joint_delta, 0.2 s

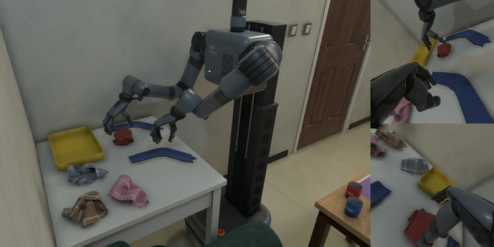R joints 7 19 -16 111 10 -82 21, 547 -217 868, -9 -1 -100, 100 4 -9, 96, tips 17 -13 122, 29 102 125, 6 107 125, -18 107 121. L joints 89 62 -122 133 12 -37 90, 428 30 899, 2 0 -100, -73 69 -1, 28, tips 17 -24 123, 26 -69 125, 6 -69 125, -15 -70 121. Torso joints 685. Base. Camera 859 927 1477, -45 -77 -46, -86 51 0

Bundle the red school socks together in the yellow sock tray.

R481500498510486520505500t500500500i501504498m500499500r500500500 L500500500500500500500501t500500500i500500500m500500500r500500500 B500500500
